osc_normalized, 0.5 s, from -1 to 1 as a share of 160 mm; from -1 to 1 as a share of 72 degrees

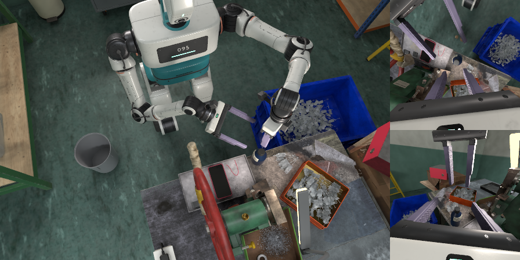R 504 159 230, 59 75 -32, 77 -63 -5, 106. L 561 216 271, 14 -2 -99, -52 85 -9, 52. Camera 800 -158 1258, -34 11 -93, 31 95 0

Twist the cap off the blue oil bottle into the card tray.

[0.106, 0.015, -0.687, -0.024, -0.026, 0.014, -0.66, 0.042, 0.010, -0.373, 0.077, 0.091, -0.494, 0.19]
